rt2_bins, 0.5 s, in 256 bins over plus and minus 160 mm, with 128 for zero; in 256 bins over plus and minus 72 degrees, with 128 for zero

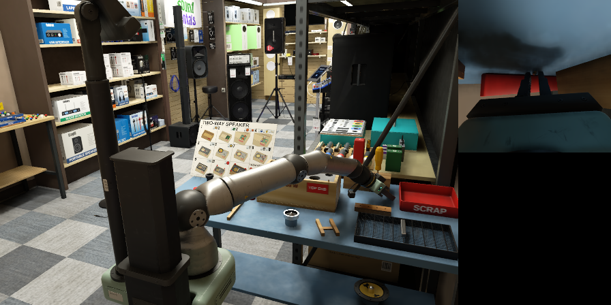R 763 -516 17, 41 -66 -62, 85 53 0, 15. Base. Camera -688 -463 655, 86 40 -31, 40 -91 -4

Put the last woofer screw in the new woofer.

0 128 128 128 128 128 128 227 128 128 128
